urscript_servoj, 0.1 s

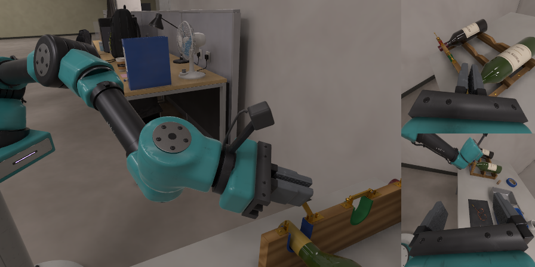R joints 21 10 126 100 40 4, 507 -284 265, 80 50 -33, 60 -67 44, 94. L joints -18 79 46 -118 41 -89, 971 -52 173, 93 22 -29, 11 -93 -35, 6. Camera 946 -373 407, -31 85 -43, 94 33 -3
servoj([0.3726, 0.1712, 2.2016, 1.7429, 0.6906, 0.0784]) # right
rq_move(0) # right
servoj([-0.3190, 1.3862, 0.8101, -2.0520, 0.7181, -1.5465]) # left
rq_move(238) # left

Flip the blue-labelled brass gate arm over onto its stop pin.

servoj([-0.2822, 1.3565, 0.8299, -2.1352, 0.6023, -1.3578]) # left
rq_move(242) # left
